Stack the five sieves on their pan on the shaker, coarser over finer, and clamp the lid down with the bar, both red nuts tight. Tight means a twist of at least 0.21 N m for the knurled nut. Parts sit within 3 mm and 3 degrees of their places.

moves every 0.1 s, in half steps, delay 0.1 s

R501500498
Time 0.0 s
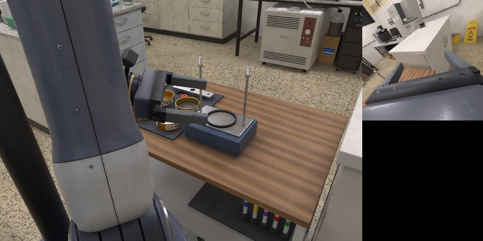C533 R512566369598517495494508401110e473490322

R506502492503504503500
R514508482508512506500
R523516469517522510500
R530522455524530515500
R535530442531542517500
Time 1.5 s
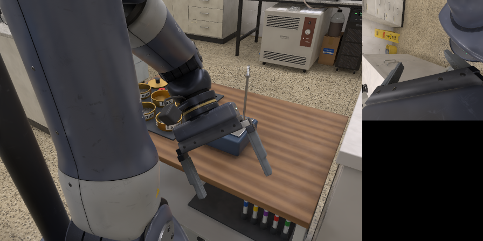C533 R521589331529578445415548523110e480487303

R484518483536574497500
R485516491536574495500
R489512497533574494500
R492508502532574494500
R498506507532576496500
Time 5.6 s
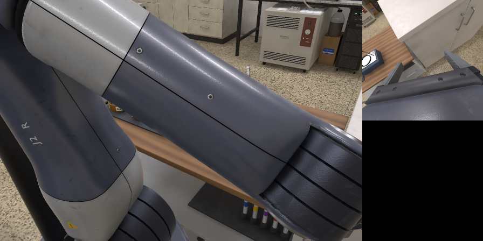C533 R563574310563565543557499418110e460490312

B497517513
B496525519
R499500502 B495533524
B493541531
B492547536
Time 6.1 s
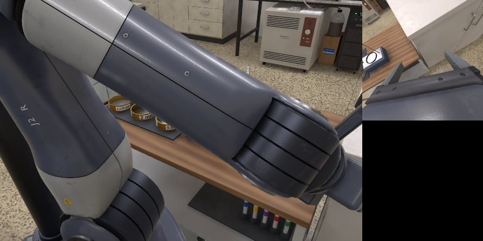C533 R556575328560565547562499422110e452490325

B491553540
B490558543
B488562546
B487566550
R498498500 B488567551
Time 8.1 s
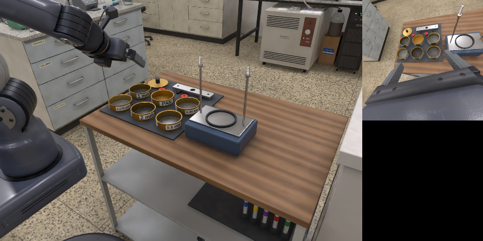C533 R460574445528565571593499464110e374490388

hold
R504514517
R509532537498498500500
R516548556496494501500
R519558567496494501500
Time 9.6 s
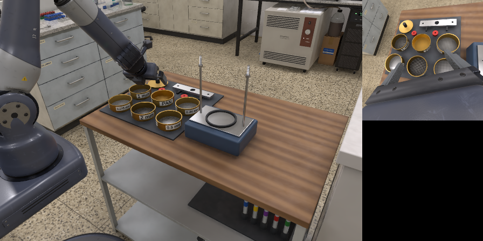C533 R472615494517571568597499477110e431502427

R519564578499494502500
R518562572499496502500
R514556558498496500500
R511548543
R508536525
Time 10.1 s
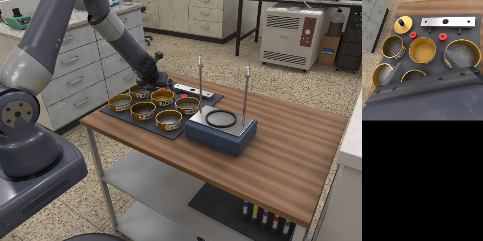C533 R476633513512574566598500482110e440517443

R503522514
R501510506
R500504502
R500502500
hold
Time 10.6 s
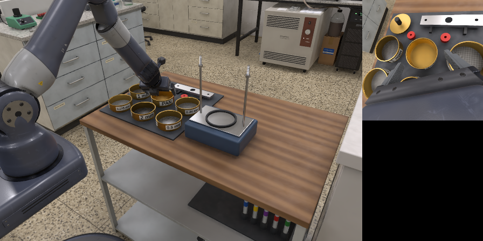C533 R477638516512573567598500482110e442521446

hold
hold
hold
R499498496
R499496496
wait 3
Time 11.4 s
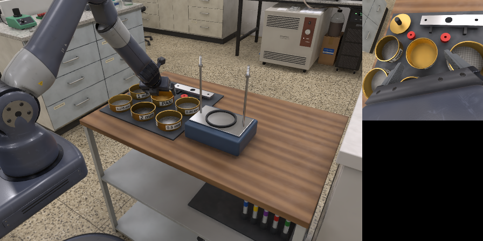C533 R477638516512573567598500482110e441520446

R499512513
R499524527
R499532531
R502534526
R503534522
R503530520
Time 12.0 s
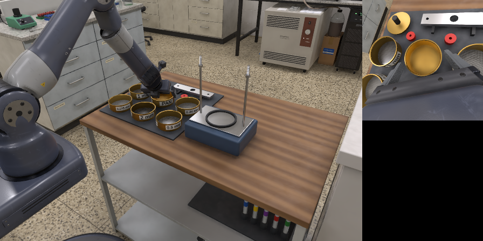C533 R477646523512573567598500482110e443529453

R503520514
R502510508
hold
hold
hold
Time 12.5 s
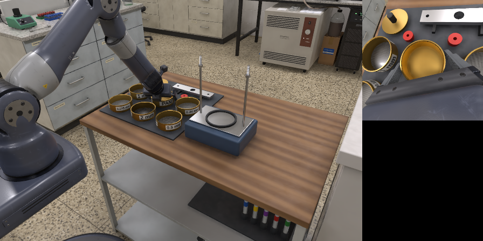C533 R477650526512573567598500482110e444532455

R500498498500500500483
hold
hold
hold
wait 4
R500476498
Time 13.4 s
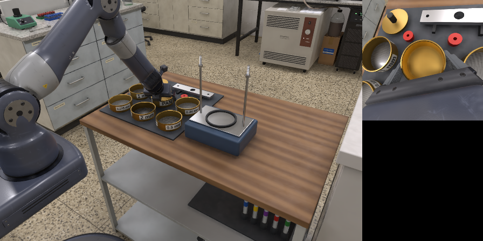C533 R477650526512573567598500482103e444532455

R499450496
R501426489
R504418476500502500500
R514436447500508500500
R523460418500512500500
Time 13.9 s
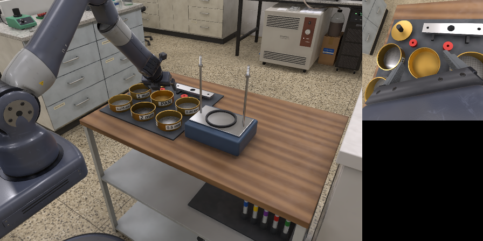C533 R479633520515573566598500479101e440519446

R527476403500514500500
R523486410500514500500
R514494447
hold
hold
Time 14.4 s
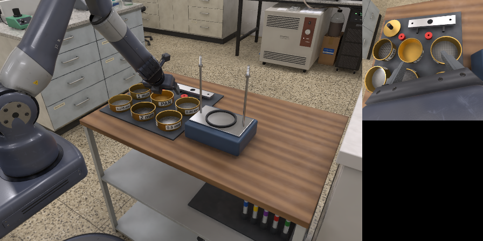C533 R484630503520573565596500470093e441513436

R491508513500496500505
R482516527500492500511
R476524537500490500500
R475528541500490500504
R476524537500490500500
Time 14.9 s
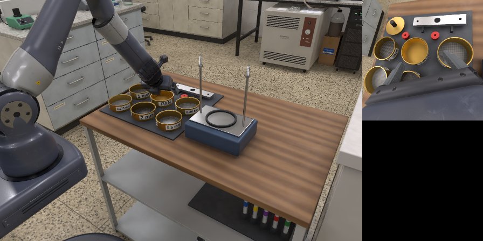C533 R479635511516574566597500477108e441517442

R481518530500492500500
R486512520500494500500
R491508513502496500500
R495504505502498500500
R497502503500498500500
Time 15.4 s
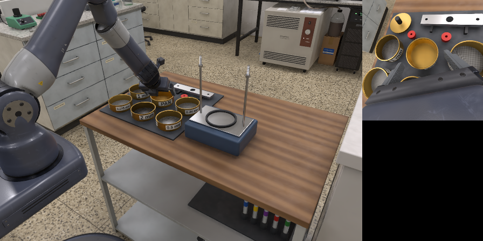C533 R476639516512573567598500482108e441521446

hold
hold
hold
R501510512
R500524527
R501532531
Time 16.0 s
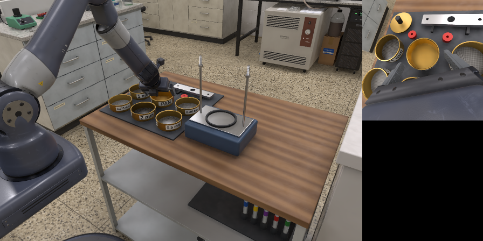C533 R476641519512573567598500483108e442524449

R504534526
R505532519
R502528518
R501520514
R502510508
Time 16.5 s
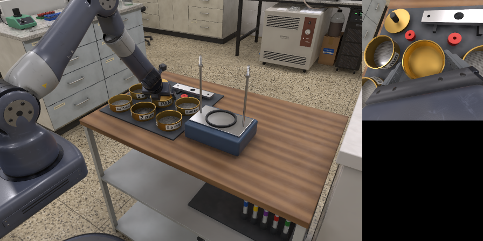C533 R477650525512574567598500483108e444532455

hold
hold
hold
R500498498502500500485
hold
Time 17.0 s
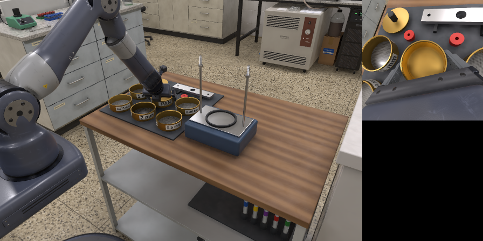C533 R477651526512573567599500483108e444533455

hold
hold
hold
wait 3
R500476498
R499450496
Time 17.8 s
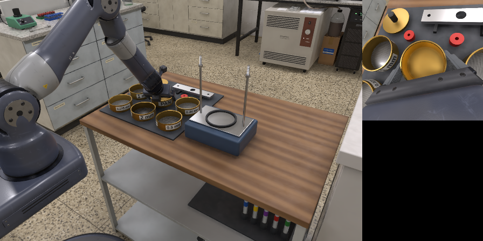C533 R477649526512573567598500483103e444532454

R501426489500502500500
R504418476500504500500
R514434447500508500500
R523460418500512502500
R528476404500514502500
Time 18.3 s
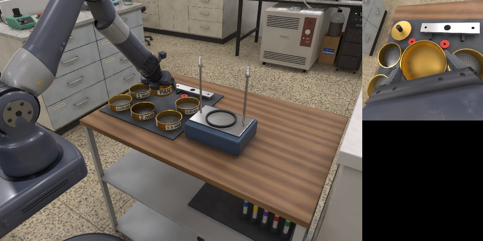C533 R480632515516573566597500477103e440517443

R527482401500514500500
R528486398500516500500
R529486400500516500500
R526486399500514500500
R527486401500514500500
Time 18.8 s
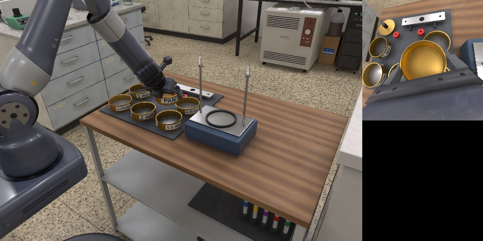C533 R487628487525573564593501463103e442509428

R529486400500516498500
R533486399498516500500
R540488404498514500500
R550490411500514500500
R562492419500514500500
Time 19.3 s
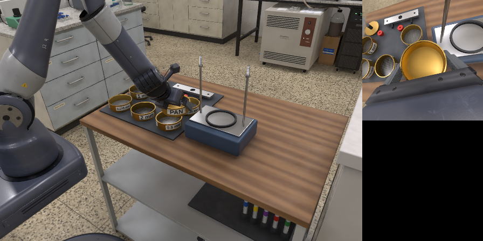C533 R498625460533573559587500451103e445505413

R570494427500512500500
R579498435500510500500
R584498442500508498500
R576498465500506498500
R563498486500506500500
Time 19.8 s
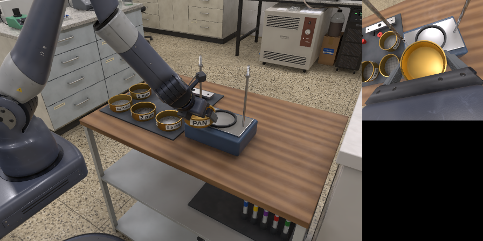C533 R519624444538573556582500443103e453509404

R544498501
R525498508
R512498507
R507498504
hold
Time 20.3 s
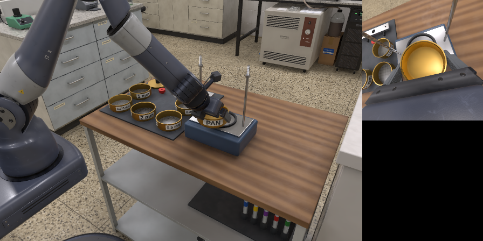C533 R526624445539573556581500442103e456511404

hold
hold
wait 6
R511500520
R524504539
R531508550
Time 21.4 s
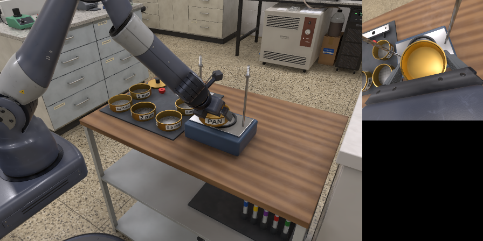C533 R529625449539573555581500442103e457513407

R532508554
R525518543
R517526527
R507526513
R500518502
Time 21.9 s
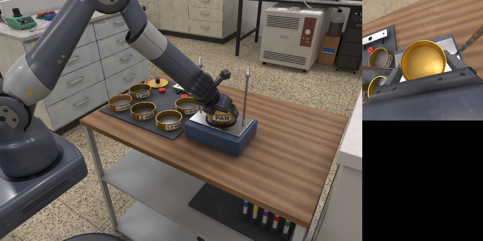C533 R536631459539573556581500442103e462520413

R500514498
R500512498
R498506499
hold
R498502499
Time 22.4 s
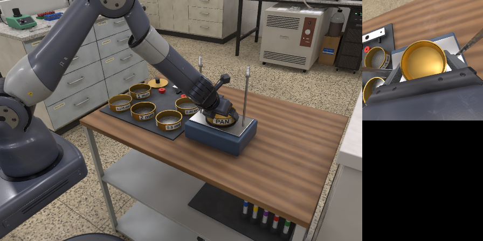C533 R536633459540573556582500442103e463522413

hold
R498502499500500500510
hold
R498498499
hold
hold
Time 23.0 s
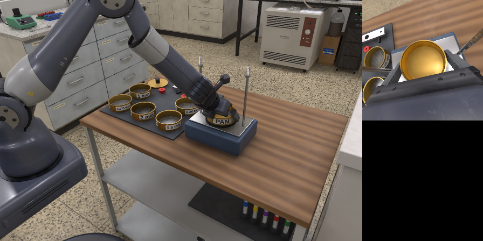C533 R535633459540573555582500442110e463522413

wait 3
R490482486
R478464470
R463450451
R450448447500498500500
R428460468500490502500
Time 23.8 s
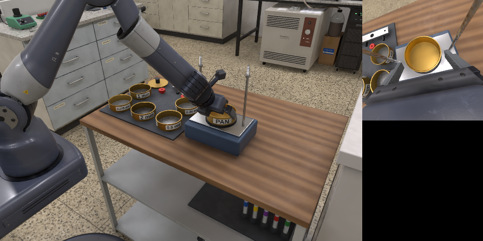C533 R528623450540573556582500442110e456512407

R409480500499482502500
R404500530498478500500
R405512550500476500500
R405516557500476500500
R405514557500476500500
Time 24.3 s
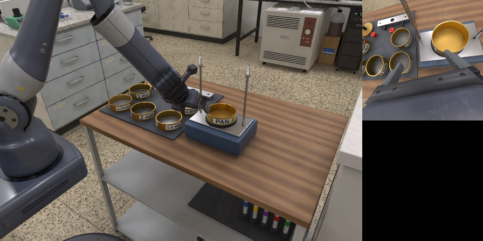C533 R503623458528574562591499459110e447506410

R405512559498476500500
R408510560499478502500
R408510560500480502500
R409510558500482500500
R409508558500482500500
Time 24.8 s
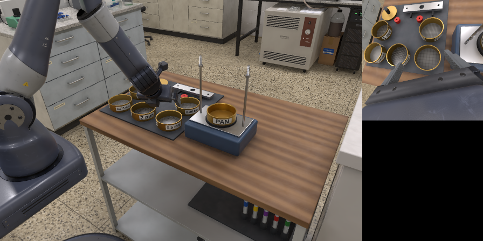C533 R477626476515574565598499478110e440504421

R411508557500482500500
R412508559500482500500
R410508560500480502500
R409510558500480502500
R409510558500482500500
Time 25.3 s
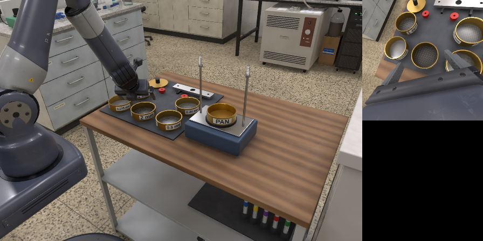C533 R452629493503575566600500496110e431505433

R411510557500482500500
R415512556500482502500
R434522551500486502500
R457532542500490500500
R478530528
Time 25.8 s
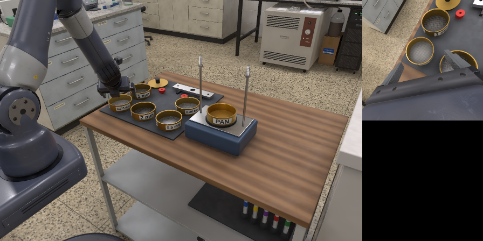C533 R433635508494575566600500510110e423510446

R491522515
R500512506
R500508502
hold
hold
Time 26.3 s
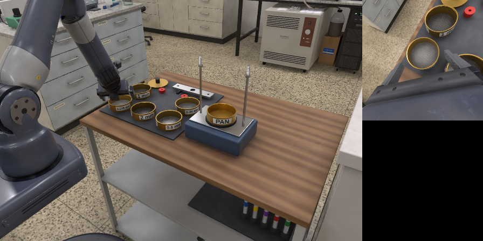C533 R431639510493575566599500510110e424513450

hold
R499512511
R498526525
R497534530
R496534526
R497532521
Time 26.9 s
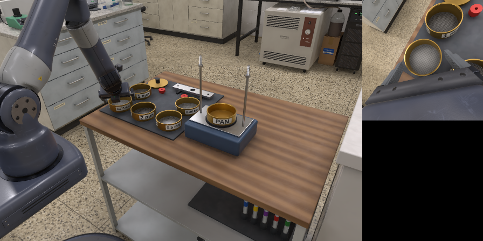C533 R431646516493575566599500511110e424520456

R499530519
R499522513
R500512506
hold
hold
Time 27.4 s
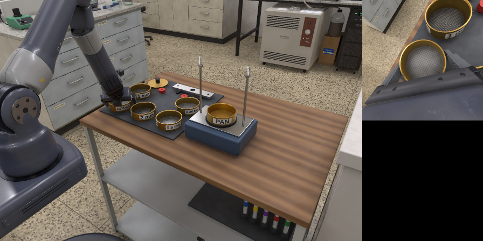C533 R430651520493575566599500510110e425525461

R500498498
hold
R500498498500500500483
hold
hold
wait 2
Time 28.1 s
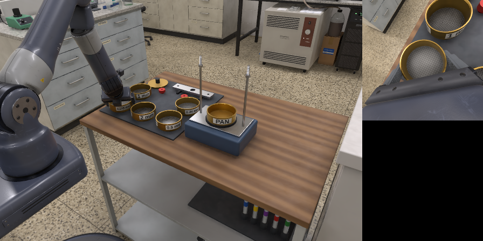C533 R430651520493575566599500510103e425525461

hold
R500476498
R501452498
R506428492
R515418484500504500500
R536432464500510500500
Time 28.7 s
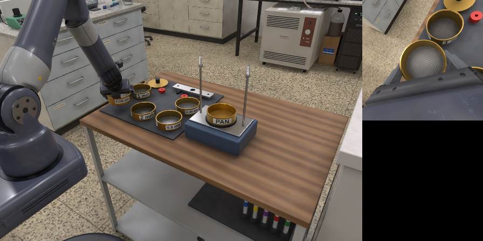C533 R432637518494575566600500509103e422514451

R558456444500514500500
R570472435500518502500
R573478430500520500500
R575482430500520500500
R575482430500520500500
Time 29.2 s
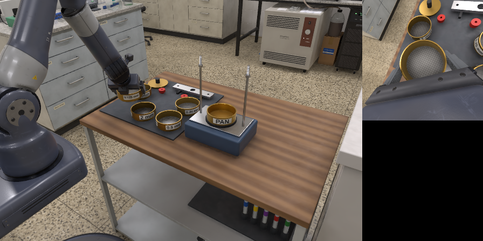C533 R450629501505575566600500493103e428506437

R573484430500520500500
R573482430500518498500
R573482430500518498500
R573482430500520500500
R575482430500520500500
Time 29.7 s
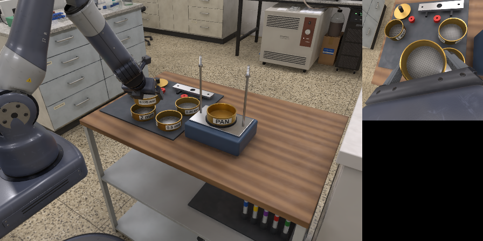C533 R471624481517575564597500474103e434502423

R574482432500520500500
R576482432500520500500
R576484432500518500500
R576486434500518498500
R581486435500518498500
